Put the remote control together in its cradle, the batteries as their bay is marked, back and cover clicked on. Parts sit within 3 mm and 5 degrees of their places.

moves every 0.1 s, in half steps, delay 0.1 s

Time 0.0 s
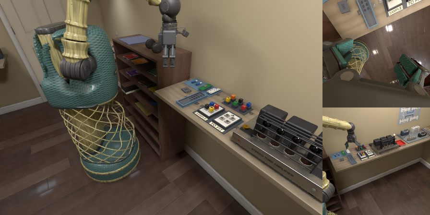C536 R506573442499600500491500400112e412465497

hold
B500500497
B500500489
B500500478
B500500467
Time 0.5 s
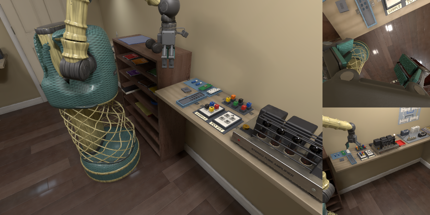C536 R503573438499600500488500401112e411465495

R497500497 B500500457
B500500448
B500500440
B500500433
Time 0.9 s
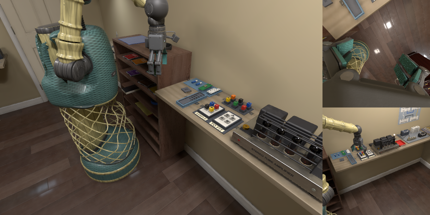C536 R490574421499600500476500403112e407465491

B500500427
R498498499 B500500423
B500500420
B500500420
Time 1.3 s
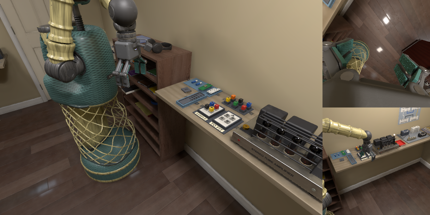C536 R464573396499600500455500411112e398465482

R500500502 B500500420
B500500422
B500500426
B500500430
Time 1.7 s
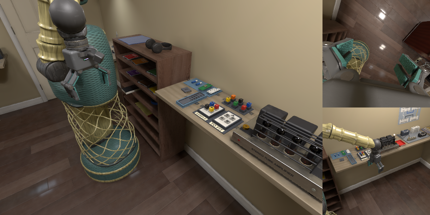C536 R430573376500600500435500424112e386465476

B500500437
B500500445
R502500501 B500500454
B500500463
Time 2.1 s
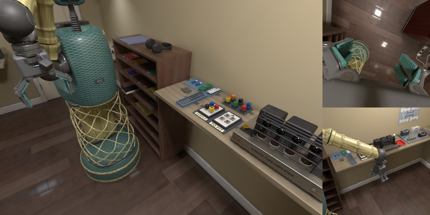C536 R401573367500600500423500437112e376465473

R504500501 B500500474
B500500485
R504498501 B502500495
B512500500
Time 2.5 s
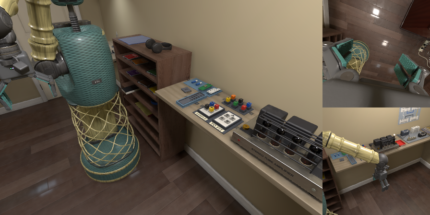C536 R391573365500600500418500442112e371465472

B527500501
B542500501
B551500501
B556500500
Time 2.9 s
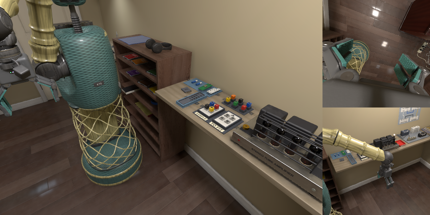C536 R399573355500600500419500442112e378465464

B555500500
B548500500
B535500500
B520500500
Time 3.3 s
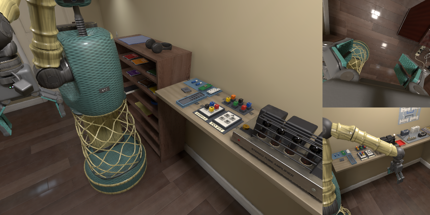C536 R412574336499600501419500442112e391465446

R496496507 B507500502
B501500508
B500500516
B500500525
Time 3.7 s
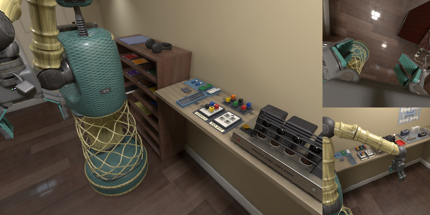C536 R417573335500600500420500440112e395465441

R504500499 B499500534
R502498501 B499500541
R503498503 B500500548
B500500555
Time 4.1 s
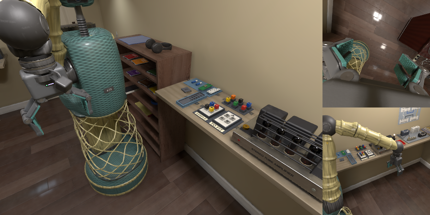C536 R433573339500600500426500433112e399465442

B500500561
B500500567
B500500572
R502500501 B500500576
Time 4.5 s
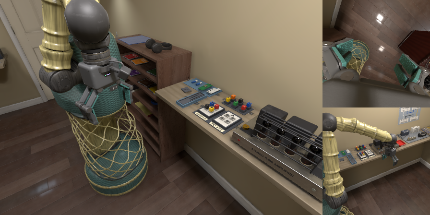C536 R462573350499600500440500420112e409465445

B500500579
B500500582
B500500584
B500500584
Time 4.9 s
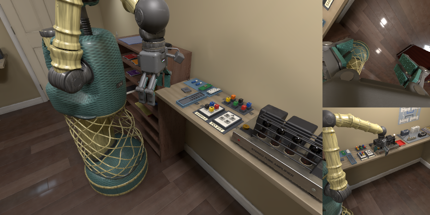C536 R495573372499600500461500408112e421465452

B500500583
B500500582
B500500581
B500500577
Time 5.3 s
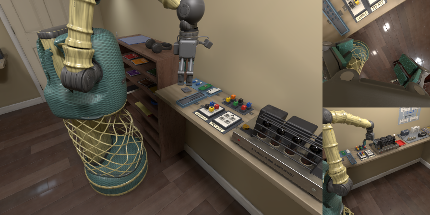C536 R525573407499600500488500401112e433465464

B500500573
B500500569
B500500564
B500500557
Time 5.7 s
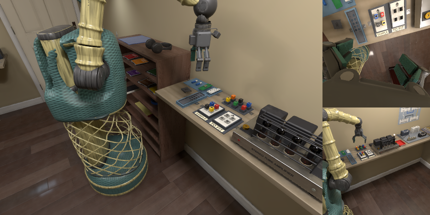C536 R541573437499600500508500400112e438465474

R500500498 B500500551
B500500543
B500500536
B500500527
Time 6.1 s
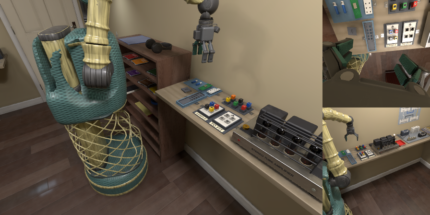C536 R547573458499600499522500402112e441465481

R498500499 B500500519
B500500511
R499498496
hold
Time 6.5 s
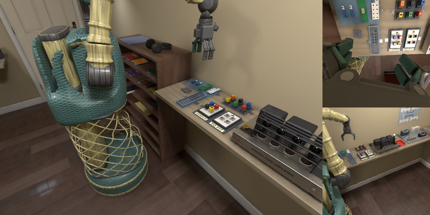C536 R549573464499600500525500403112e442465483

hold
hold
hold
R505508503500498500460
R510520508500496500460
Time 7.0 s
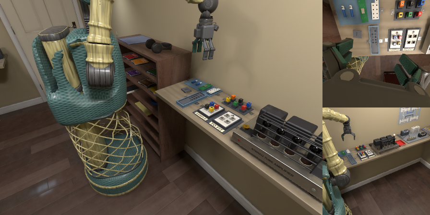C536 R549574464500600500526500403111e442465483

R522538515500494500460
R532554521500490500460
R540568527500486500479
R545578530500486500500
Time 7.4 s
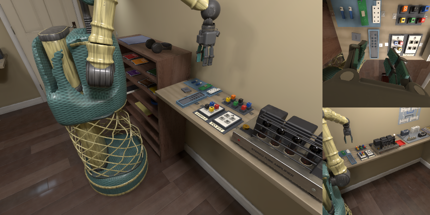C536 R554583467499600500531500405053e449467482

R547582531500484498500e576526505
R547582531500484498500e578530505
R547582531501484498500e577532503
R547582531502484500500e577536501
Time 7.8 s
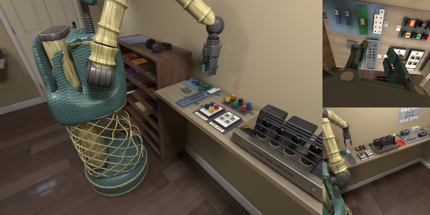C536 R564600474499600499542500409052e465472483

R549582531500484498500
R547580531500486498500
R540572527501486498500
R532562521501488498500
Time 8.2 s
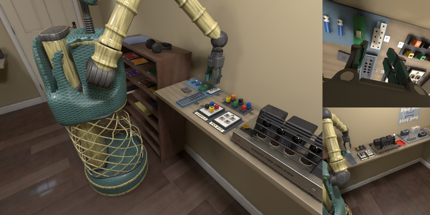C536 R574618480499600499552500415052e482481484

R522544513
R511526510500496500500
R503510505
hold
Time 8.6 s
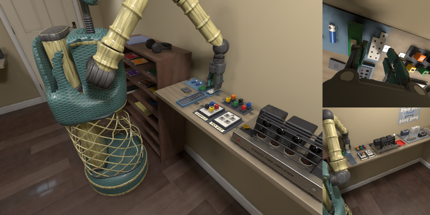C536 R578626483499600500557500418052e491487484

hold
hold
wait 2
R500514500
R498530500
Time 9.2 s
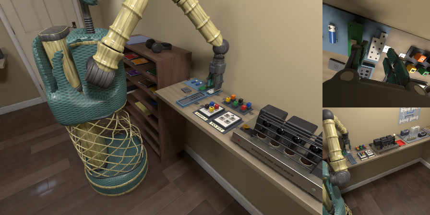C536 R578626483500600500557500418052e491487484

R499534502
R500526502
R500514500
hold
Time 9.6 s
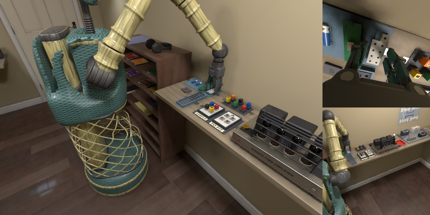C536 R578632483500600500557500418052e494489484

hold
R498500500500500500482
hold
hold
